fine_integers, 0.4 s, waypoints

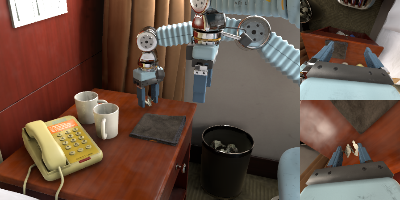R 663 -187 541, -1 0 -100, 57 82 0, 47. L 451 8 701, 0 0 -100, 0 100 0, 94. Camera 364 702 1007, 28 -85 -44, -95 -32 1
66273,-18726,54085,-9401,-29906,33,4721,45105,759,70099,-1,-31392,-22,9400

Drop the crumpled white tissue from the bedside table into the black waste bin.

61503,-21483,58942,-9413,-29937,1,4118,45094,762,70109,-1,-31405,-13,9400
